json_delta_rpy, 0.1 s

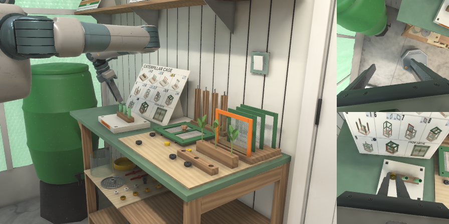R 645 -39 121, 38 -18 -91, -43 -90 0, 21. L 397 420 338, 0 0 -100, 0 -100 0, 128. Base. Camera -484 -1012 456, 83 50 -26, 52 -86 0

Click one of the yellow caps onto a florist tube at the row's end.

{"right": {"position": {"x": 0.1, "y": 0.5, "z": -1.4}, "grip": 0.00}}
